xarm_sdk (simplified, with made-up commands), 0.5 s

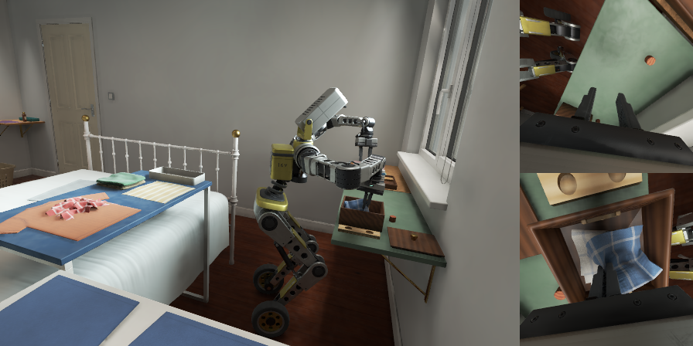R 303 -286 833, -8 2 -100, -93 35 8, 3. L 419 108 973, 0 -20 -98, 100 0 0, 37. Base. Camera -203 -1508 1287, 2 97 -26, 100 0 6
right.set_servo_cartesian([303.2, -285.7, 832.6, 175.3, -0.5, -110.8])
right.set_gripper_position(21)
left.set_servo_cartesian([419.5, 107.6, 972.5, 180.0, 11.5, 90.0])
left.set_gripper_position(287)
base.move(0.0, 0.0, 0.0)

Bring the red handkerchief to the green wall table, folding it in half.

right.set_servo_cartesian([335.3, -296.3, 821.7, 179.8, -0.1, -110.8])
right.set_gripper_position(125)
left.set_servo_cartesian([420.1, 107.0, 973.5, 180.0, 11.6, 90.2])
base.move(0.0, 0.1, 0.0)
